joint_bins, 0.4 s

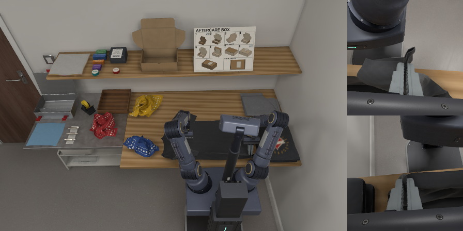R joints -2 29 -6 115 -17 73 14, 278 -232 894, -58 0 -82, 1 100 -1, 6. L joints -12 13 -11 114 -14 89 11, 260 235 994, -57 1 -82, 1 100 0, 4. Torso joints 489. Base. Camera -720 259 2449, 66 3 -75, 1 -100 -3

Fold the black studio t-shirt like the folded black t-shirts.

128 128 128 129 128 128 128 17 128 125 128 132 128 128 129 1 128 128 128 128
